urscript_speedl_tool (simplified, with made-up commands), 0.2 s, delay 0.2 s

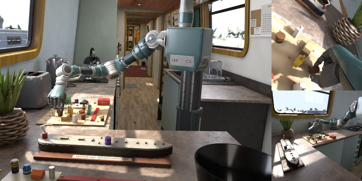R -369 388 1195, 0 100 -4, -8 -4 -100, 7, tips 15 31 124, 16 63 125, 6 44 69, -10 40 61, -21 40 56. Base. Camera 419, 1 21 98, 100 -4 0

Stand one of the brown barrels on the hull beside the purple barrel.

speedl(in_tool([0.084, 0.115, -0.124, 0.00, 0.00, 0.00]), a=5)
rq_move(255)
set_thumb([0.000, 0.000, 0.000])
set_index([0.000, 0.000, 0.000])
set_middle([0.000, 0.000, -0.009])
set_ring([0.000, 0.005, -0.007])
set_little([0.000, 0.003, -0.006])
set_base([0.000, 0.000, 0.00])
